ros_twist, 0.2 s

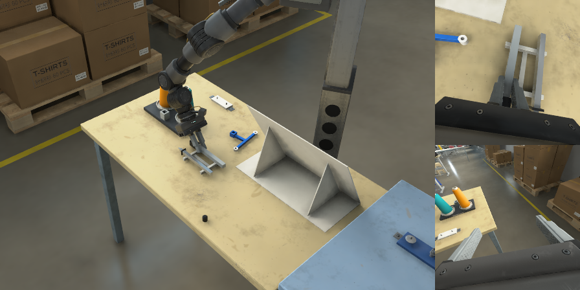R 461 -277 251, 69 58 -42, 67 -73 10, 110. L 329 463 24, -51 30 -81, 50 87 0, 15. Camera -158 1782 1211, 23 -73 -64, -95 -31 1

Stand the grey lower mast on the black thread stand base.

right_twist: {linear: {x: 0.000, y: 0.000, z: 0.000}, angular: {x: 0.00, y: 0.00, z: 0.00}}
right_gripper: {position: 0.110}
left_twist: {linear: {x: 0.012, y: -0.005, z: 0.077}, angular: {x: -0.07, y: -0.04, z: 0.00}}
left_gripper: {position: 0.000}
